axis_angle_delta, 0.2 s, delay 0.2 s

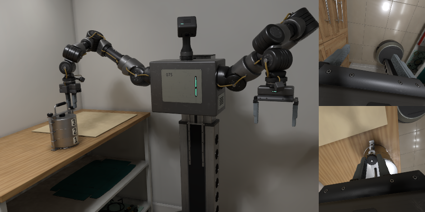R 292 -578 1046, -1 0 -100, -3 100 0, 27. L 451 475 1082, 0 0 -100, 0 -100 0, 110. Base. Camera 1528 587 1368, -87 -45 -21, -45 89 -4

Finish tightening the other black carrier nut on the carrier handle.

right position: 0.1 0.0 0.0; rotation: 0.00 0.00 -1.00 13.3; gripper: 1.0
left position: 0.0 0.0 0.0
base: 0.0 0.0 0.0
